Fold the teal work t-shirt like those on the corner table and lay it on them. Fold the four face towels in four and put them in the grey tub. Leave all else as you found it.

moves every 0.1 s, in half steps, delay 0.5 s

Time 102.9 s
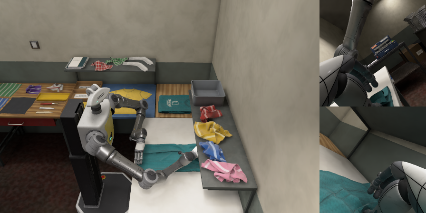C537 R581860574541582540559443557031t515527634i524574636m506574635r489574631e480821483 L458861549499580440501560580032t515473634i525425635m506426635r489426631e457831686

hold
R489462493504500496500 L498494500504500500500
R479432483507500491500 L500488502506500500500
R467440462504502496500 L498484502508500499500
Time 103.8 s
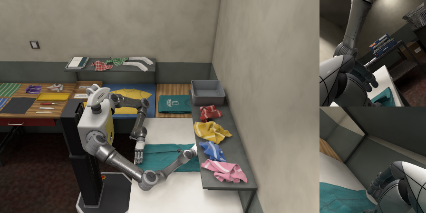C537 R578850572543580541557440556030t515528634i524574636m506574635r489575631e480818478 L458859550499583444501557583030t515472634i525426635m506426635r489426631e460828686

R455484427489502513500e480424439 L498484502506500500500e526470494
R455486427489504513500e478422443 L500486502508500499500e524472494
R455484427489504513500e474424450 L500486502508500499500
R453484427489504513500e470420452 L498484502508500499500
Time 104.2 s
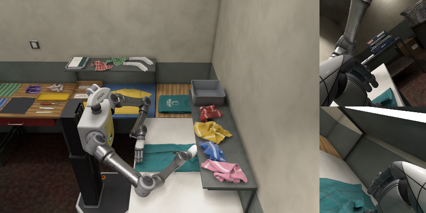C537 R569845558540584536562446557030t515528634i524574636m506574635r489575631e476808462 L459856551500586449501551586030t515472634i525426635m506426635r489426631e464823685

R453486429489504513500 L498484504508500501500
R457486433491502511500 L500486504506500500500
R473490458495502508500 L500490502504500500500
hold
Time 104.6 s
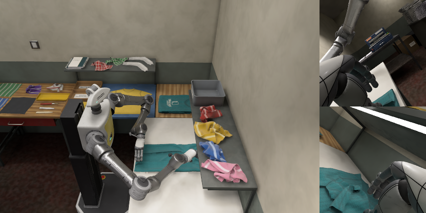C537 R559843542534589529568455558030t515528634i524574636m506574635r489574631e471793448 L459853552500588453501547588030t515472634i525426635m506426635r489426631e470817684

hold
R500498502
B499500500
B490500500
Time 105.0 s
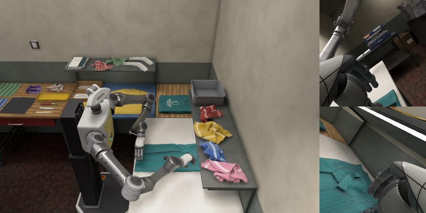C537 R549840527528593522572464559030t515528634i524574636m506574635r489574631e463778438 L459850552500591457501543591030t515472634i525426635m506426635r489426631e474811682

B475500501
B463501502
B460501502
B466500501
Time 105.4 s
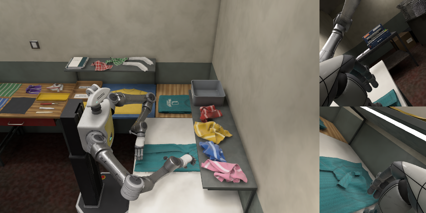C537 R549840527527594522573466559030t515528634i524574636m506574635r489574631e462776437 L459850552499591458501542591030t515472634i525426635m506426635r489426631e474810682

B481500501
hold
hold
hold
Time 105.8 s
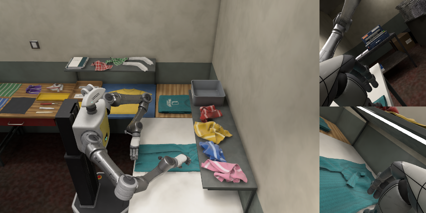C537 R537839528526594522573466559030t515528634i524574636m506574635r489574631e453775437 L447850553500591458501542591030t515472634i525426635m506426635r489426631e465810683

hold
hold
hold
hold
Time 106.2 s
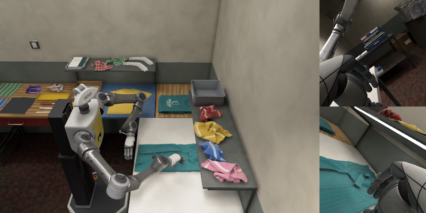C537 R531840528526594522573466559030t515528634i524574636m506574635r489574631e445776439 L441850553500591458500542591030t515472634i525426635m506426635r489426631e455810683

hold
hold
hold
R498492500 L496492500
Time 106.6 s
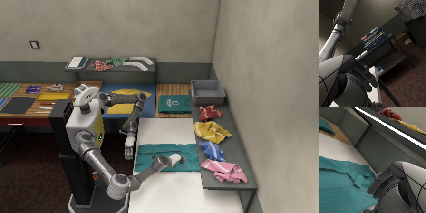C537 R530839528527594522573466559030t515528634i524574636m506574635r489574631e444775438 L440850553500591458500542591030t515472634i525426635m506426635r489426631e455810683

R498480500e504484504 L498480500e500480500
R498464502e504468504 L500466502e500462500
R498450502e504454504 L498454502e502452500
R496446502e504450504 L496448502e506450500
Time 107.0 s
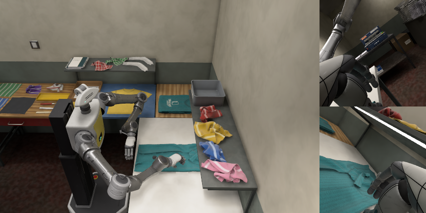C537 R531840528526594522573466560030t515528634i524574636m506574635r489574631e444775438 L441850553500591458500542591030t515472634i525426635m506426635r489426631e455810683

R498454500e502458502 L498454500e504456500
R498462500e504464504 L498462500e500460500
R498460502e504462504 L498460500e500458500
R498456502e504460504 L498458500e500456500
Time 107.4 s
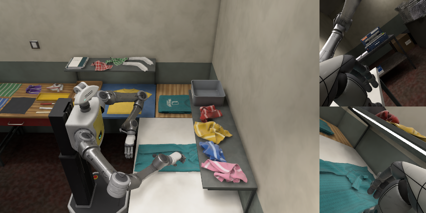C537 R531834528526594522573466559030t515528634i524574636m506574635r489574631e444771438 L441845553500591458500542591030t515472634i525426635m506426635r489426631e455806683

R498454502e504458504 L496454502e500454500
R498456500e504460504 L496458502e500456502
R498468500e504470504 L498468502e498464500
R498484500e504484504 L498484500e496480500
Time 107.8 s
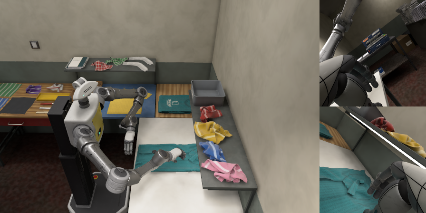C537 R531825528526594522573466559030t515528634i524574636m506574635r489574631e444762438 L441835553500591458500542591030t515472634i525426635m506426635r489426631e456797683

R498494502
hold
hold
hold
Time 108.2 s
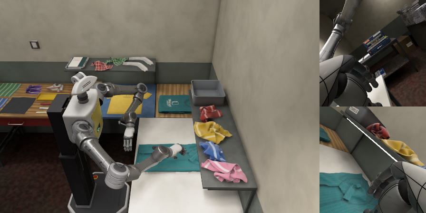C537 R531816528526594522573466559030t515528634i524574636m506574635r489574631e444753438 L441826553500591458500542591030t515472634i525426635m506426635r489426631e456787683

R464508505496488502500t500499500i500501500m500501500r500501500 L508506522504500500500t500501500i500499500m500499500r500499500
R430520507492476505500t500497500i500503500m500503500r500503500 L517514539510500499500t500503500i500497500m500497500r500497500
R417524510492472505500 L519518547512500499500
R418526510492472505500 L517518547512500501500
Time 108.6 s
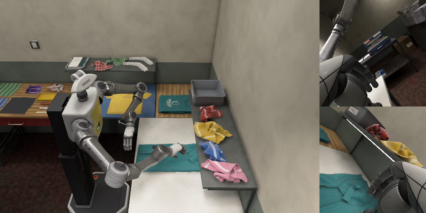C537 R531815528526594522573466560030t515528634i524574636m506574635r489574631e445750438 L441825553500591458500542591030t515472634i525426635m506426635r489426631e455785683

R418526510490470507500 L519518547514500501500
R418526510490470507500 L519518547514500499500
R418526510492470507500 L519520547512502499500
R417526510492470507500 L519518547512502501500
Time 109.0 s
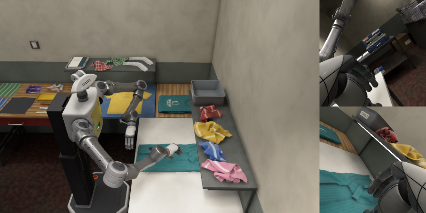C537 R522818529522595521566469568033t515526634i524576636m506576635r489576631e443748437 L443827559500593462501538593034t514474634i525424635m506424635r489424632e455781686

R417526510490472507500 L519518547514500501500
R419526512490472507500 L519518545514500499500
R419530512490472507500 L519518545512500499500
R421534514490472507500 L519520545512500501500
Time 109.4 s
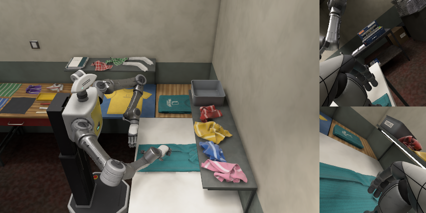C537 R504824531515597519551476583036t514525634i524577636m506577635r489577631e441743435 L448832569500596471501529596036t514475634i525423635m506423635r489423632e454771692

R425542515488476505500 L515528539512500501500
R431548517488478503500 L512534531512500499500
R431550519490480503500 L508542526512500499500
R431550517490480503500 L505548520512500499500
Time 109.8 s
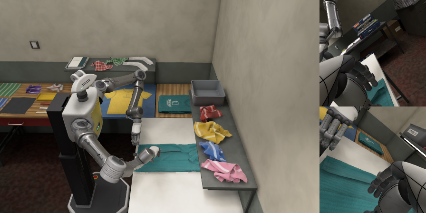C537 R487830533507599515533483593036t514525634i524577636m506577635r489577631e442739436 L453836579500598480501520598036t514475634i525423635m506423635r489423632e454761695

R429550517488480503500 L505550516512500499500
R435552517490480503500 L505550516510500499500
R453562513494488502500 L505550518510500501500
R473568508496494500500e515562519 L503546516510500501500
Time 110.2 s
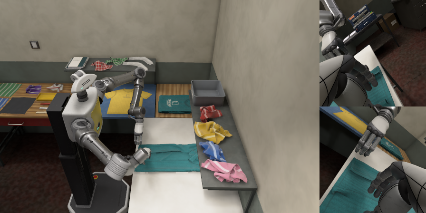C537 R471840537503600508517492598036t514525634i524577636m506577635r489577631e446739440 L456843587500599488501512599036t514475634i525423635m506423635r489423632e454755695

R488544503e509538511 L503528508
R496514500e504512506
L496498500502500498500
hold
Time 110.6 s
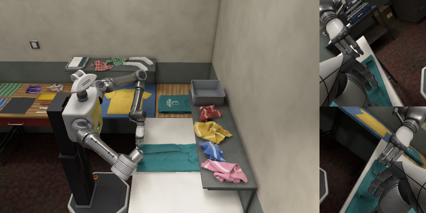C537 R457852540500600501503499600036t514525634i524577636m506577635r489577631e453746446 L458855591500600496501504600036t514475634i525423635m506423635r489423632e455759693

hold
R500504502 L500504500
R502510502 L502510500
R502514502 L502514500
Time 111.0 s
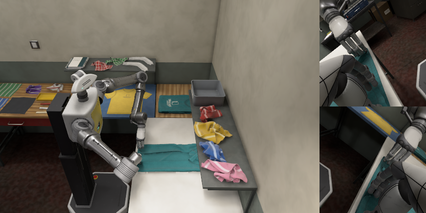C537 R455860541500600500501500600036t514525634i524577636m506577635r489577631e455755448 L459860593500600500501500600036t514475634i525423635m506423635r489423632e457762691

R502514502 L502514502
R502512502 L500512502
R502512500 L500512500
R502512500 L502514500
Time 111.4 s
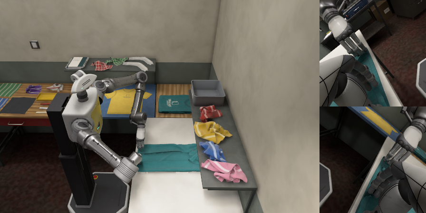C537 R455861541500600500501500600036t514525634i524577636m506577635r489577631e455755448 L459861593500600500501500600036t514475634i525423635m506423635r489423632e457762691

R502512502 L502512502
R500508502 L500506502
Ri501500500
L500504500500500500500
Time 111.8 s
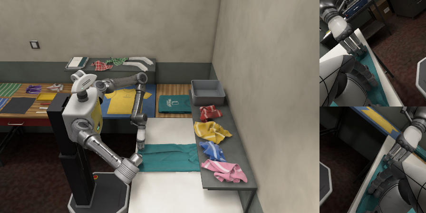C537 R456864541500600500501500600036t514525634i524577636m506577635r489577631e455758449 L459864593500600500501500600036t514475634i525423635m506423635r489423632e457764691

hold
Ri500501500
Rt500501500i500499500m500499500r500498500 Lt500498500i500501500m500501500r500502500
Rt501504500i500496500m500496500r500495500 Lt501495500i500504500m500504500r500505500
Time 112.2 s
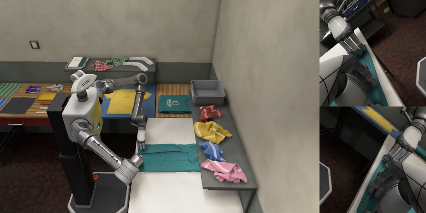C537 R457865542500600500501500600035t514525634i524576635m506576635r489577631e455760449 L460865593500600500501500600036t514475634i525423635m506423635r489423632e457766690

R498504500r500495500 L498502498r500505500
R498504502t501504500i500496500m500496500r500495500 Lt501496500i500504500m500504500r500506500
R500504502t501503500i500496500m500496500r500495500 L498504496t501496500i500504500m500504500r500506500
R500504502t500503500i500496500m500496500r500495500 Li500504500m500504500r500506500
R498504502t501503500i500496500m500496500r500495500 L498502498t501497500i500504500m500504500r500506500
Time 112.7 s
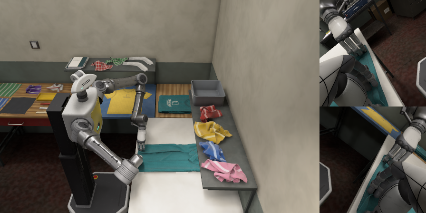C537 R457865542500600501501499600033t514525634i525575635m506575635r489576631e455760449 L460866593500600499501501600034t514474634i525424635m506424635r489424632e457766690

R498504502t501504500i500496500m500496500r500495500 L498504498t501496500i500504500m500504500r500506500
R498504502i500496500m500496500r500495500 L498504496i500504500m500504500r500506500
R498504502t501504500i500496500m500496500r500495500 Lt501496500i500504500m500504500r500506500
R498504502t501504500i500496500m500496500r500495500 L498504498t501496500i500504500m500504500r500506499
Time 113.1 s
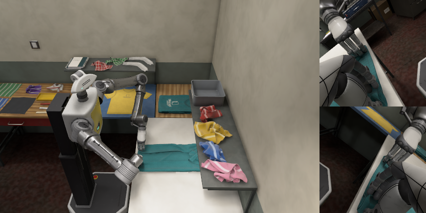C537 R457865542500600501501499600024t515530634i525570635m506570635r489569631e455760450 L460866592500600499501501600023t515469634i525430635m506429635r489432632e457766690

R498504502t501504500i500496500m500496500r500495500 L498504498t501496500i500504500m500504500r500506499
Rt501505500i500496500m500495500r500495500 L498504498t501495500i500504500m500504500r500506500
R500504502t501505500i500495500m500495500r500494500 L498504498t501494500i500504501m500504501r500505500e509496489
R498506502t501506500i500495500m500495500r500494500 L498504498t501493499i500505500m500504500e509496489
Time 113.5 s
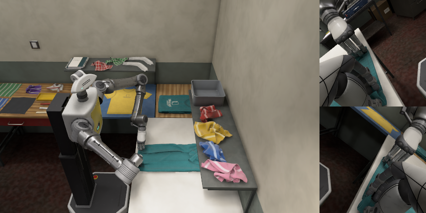C537 R457865543500600500501500600016t516533634i525566635m507565635r489563631e456761450 L460866592500600499501501600015t516466634i525434635m506434635r489439632e457767689

R498506502t501506500i500495500m500494500 L498506498t500498499i500506500m500505500e506500494
Rt500503500i500494500m500494500 L498506498i500507499m500506499e502506496
Rt501502499i500494499m500493499 Li500502499m500506499
Rt501507499m500497499 Lm500506499
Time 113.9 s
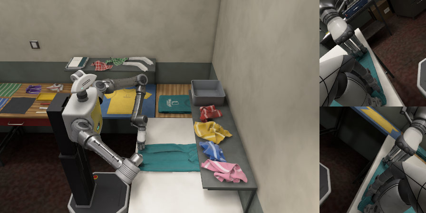C537 R457865544500600500501500600009t516536635i525562635m507561636r489556632e456761451 L460865591500600499501501600009t516464635i525438635m506438635r489445632e458767689

Rt503520494i498493497m499495497 Lm500506499
R500506498t504532488i496487494m499492495 Lt502483496i498508498m500504498
Rt505539482i495482491m499489494 Lt503472490i497515495m499506496r500501500
Rt505538483 Lt505463484i495520491m499509494
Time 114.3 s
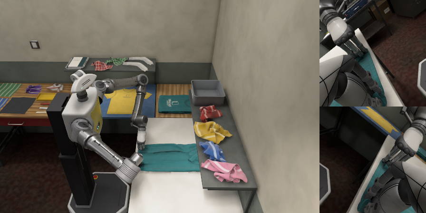C537 R457865545500600500501500600004t516536636i525556636m507557637r489552632e457761452 L460865590500600499501500600007t516466635i525444636m506443636r489448632e458766688

R498494500t505537483 L498494502t505463484m499511494
R498474498t505536483 L498474502t505464484
R500458498t505536483 L498456500t505464484i494518492
R500448500t505536483 L496448500t505464484
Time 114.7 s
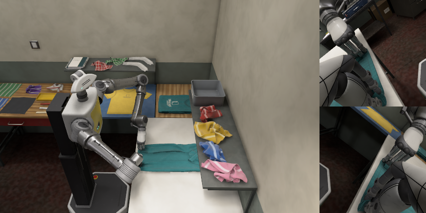C537 R457865544500600500501500600001t516538635i524555636m507556636r489552632e457761452 L460865590500600500501500600005t516465635i525444636m507444636r489448632e458767688

R496446500t505536483 L496448500t505464484i494519491
R498448500t505536483 L498448500t504465484i496521490
R500450500t505536483 L500448502t504465484m499513494
R500450498t505536483 L498448500t504464484i494520491
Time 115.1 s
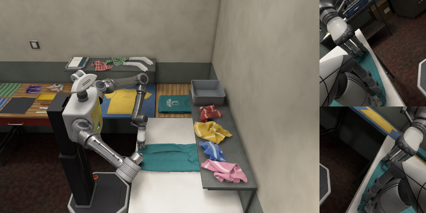C537 R457862544500600500501500600000t517540635i526555635m507556636r489552632e457759451 L460862590500600500501500600003t516463635i527446635m507443636r489448632e459764688

R498460498t505536483 L498460500t504464484
R498480500t505536483 L498482500t505464484
Rt505536483 Lt505463484i493520490m496515493
Rt505536483 L498500500t505463484
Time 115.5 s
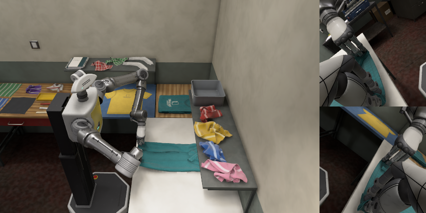C537 R457851544501600500501500600000t517540635i526555635m507556636r489552632e457748451 L460851591500600500501500600002t516462635i526445636m507443636r489448632e459755689

Rt505536483 Lt505463484
Rt505536483 Lt505463483
Rt505536483 Lt505463483
Rt505536483 Lt505463483
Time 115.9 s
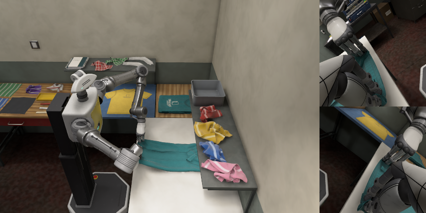C537 R457844544500600500501500600000t517540635i526555635m507556636r489552632e457740451 L460844591500600500501500600002t516462635i527446636m510442637r489448632e459747690

Rt505536483 Lt505463483
Rt505536483 Lt505463483
Rt505536483 Lt505463483
Rt505536483 Lt505463483
R498496500t505536483 L498496500t505463483
R498478498502500500500t505536483 L498476502498500500500t505463483
R500456496504500500500t505536483m499488494 L498456502496500500500t505463483
R500446496504500500500t505536483 L498448502t505463483
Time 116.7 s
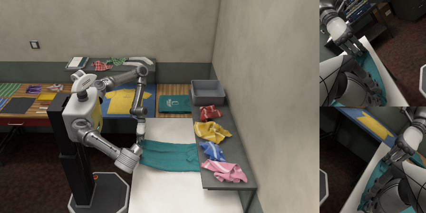C537 R457844544500600500501500600000t517540635i526555635m507556636r489552632e457740451 L460844591500600500501500600002t516462635i527446636m510442637r489448632e459747690

R500446496504500500500t505536483 L498446504496502500500t505463483
R502448496t505536483 L500446504t505463483
R500448496502500500500t505536483 L500448504496500500500t505463483
R502448496504500502500t505536483 L500448504496500500500t505463483
R502446498504500502500t505536483 L500446504496500500500t505463483
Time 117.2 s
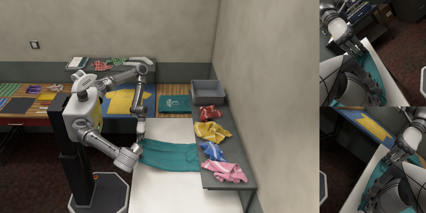C537 R458840544500600501501499600000t517540635i526555635m508556636r489552632e455736450 L460840591500600498501502600002t516462635i527446636m510442637r489448632e458743691

R502446498504500500500t505536483 L500446502496500500500t505463483
R502448498504500500500t505536483 L500448500496500500500t505463483
R502448500504500500500t505536483 L502448500t505463483
R502448500504500500500t505536484 L502448502498500500500t505463483e484424477
